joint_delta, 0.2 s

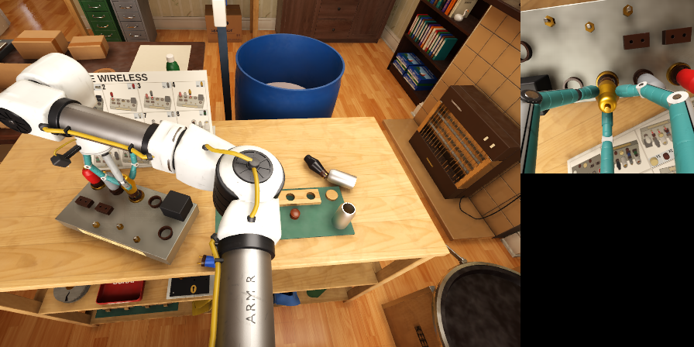R joints 93 35 -80 85 89 -99 44, 675 -199 130, 0 0 -100, 100 9 0, 24, tips 0 -18 198, 16 10 199, -16 9 199. Torso joints 334. Base. Camera 185 -302 674, 50 -33 -80, -50 -87 4

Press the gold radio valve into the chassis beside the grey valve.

R498503498508493504504485t500520493i473483487m526484488 B500500500
